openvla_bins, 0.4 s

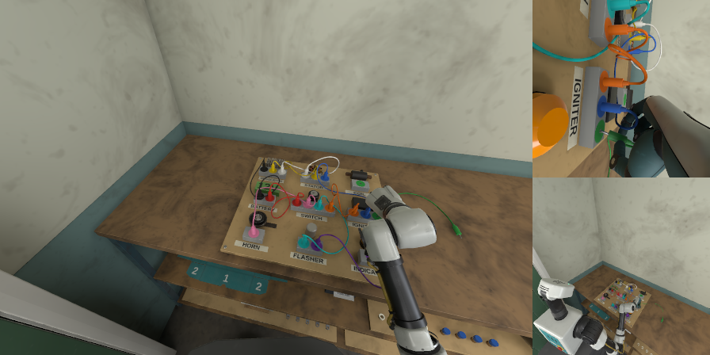R 371 95 632, 65 23 72, -46 -64 62, 2, tips 18 34 106, 20 56 108, 6 46 62, -10 43 56, -22 42 51. Base. Head -2 40. Camera 551, 0 -73 -69

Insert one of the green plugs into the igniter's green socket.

127 130 127 128 128 128 0 128 128 128 128 128 128 128 128 128 128 128 128 128 128 128 128 128 128 128 128
